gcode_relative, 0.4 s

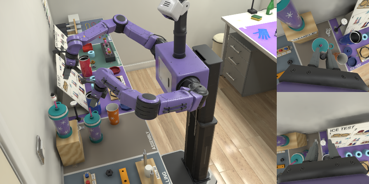R 647 -246 1146, 43 0 -90, 0 -100 0, 34. L 528 -19 1083, 36 -23 -90, -53 -85 1, 24. Base. Camera 547 1139 2019, -18 -77 -62, -96 27 -6

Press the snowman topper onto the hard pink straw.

T2 G91 G1 X0.2 Y0.2 Z-3.1 A0.0 B0.0 C0.0 S0.3
